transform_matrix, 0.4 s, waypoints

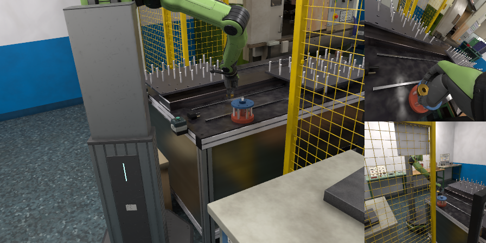R 275 -484 159, 1 -1 -100, 96 -27 1, 29, tips 15 22 124, 24 66 125, 7 67 125, -10 42 56. Base. Camera -1259 -327 747, 90 6 -43, 3 -100 -7
matrix: 0.267 0.964 0.009 0.275 0.964 -0.267 -0.011 -0.484 -0.008 0.012 -1.000 0.159; gripper: 0.029; thumb: 0.015 0.022 0.124; index: 0.024 0.066 0.125; middle: 0.007 0.067 0.125; ring: -0.010 0.042 0.056
base: 0.000 0.000 0.000

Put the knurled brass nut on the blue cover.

matrix: 0.598 0.798 0.072 0.305 0.801 -0.594 -0.070 -0.549 -0.014 0.100 -0.995 0.153; gripper: 0.014; thumb: 0.016 0.033 0.122; index: 0.023 0.060 0.124; middle: 0.006 0.061 0.123
